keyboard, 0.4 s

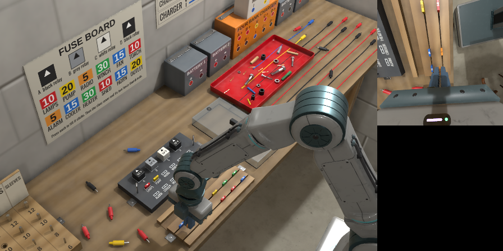R 14 1093 689, -1 100 0, 75 1 -66, 4. Base. Camera 1150, 1 72 69, 100 -1 0

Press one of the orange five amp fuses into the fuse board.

> a33 r6 w86 x4
